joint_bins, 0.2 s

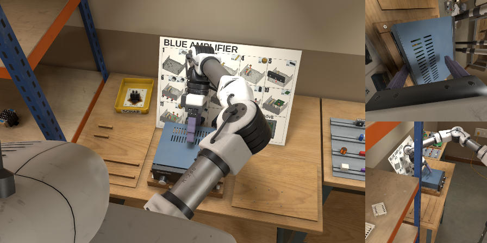R joints 37 105 -115 75 -49 104 -61, 717 -43 101, -61 0 -79, -79 0 61, 91. Torso joints 672. Base. Camera 75 -190 961, 61 17 -77, 21 -98 -4

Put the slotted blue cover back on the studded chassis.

127 128 128 125 128 130 127 210 128 128 128 128
